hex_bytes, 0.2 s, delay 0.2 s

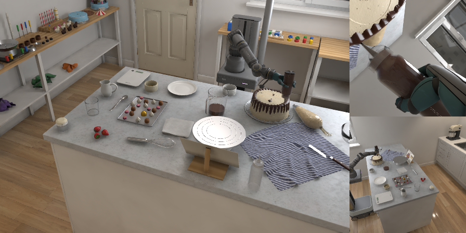R 648 918 1638, 28 4 -96, 96 0 28, 27, tips 13 20 103, 17 64 104, 4 55 104. Base. Camera 1162, 1 57 82, 100 -1 0

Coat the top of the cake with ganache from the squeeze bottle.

7F5784820800800800D248007CB80D80182980180081A801800800800
